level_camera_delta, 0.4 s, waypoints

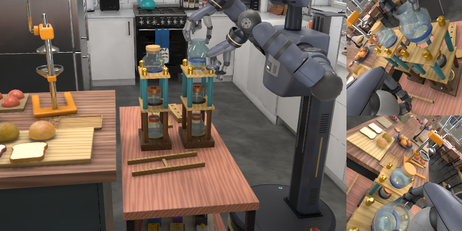R 96 287 1521, 0 100 0, -100 0 -1, 45, tips 16 15 124, 24 75 125, 6 76 125, -10 43 56, -22 41 51. L 158 378 1351, 0 100 0, 87 0 -50, 0, tips 13 -39 125, 18 -50 125, 6 -43 73, -10 -40 65, -21 -39 59. Base. Camera 699, 0 36 93, 100 0 0

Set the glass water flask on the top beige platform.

R498524501500501500485t500515497i499492499m500492498r500500500l500500500 L500500500t502496500i499498500m500500500r500500499l501500499
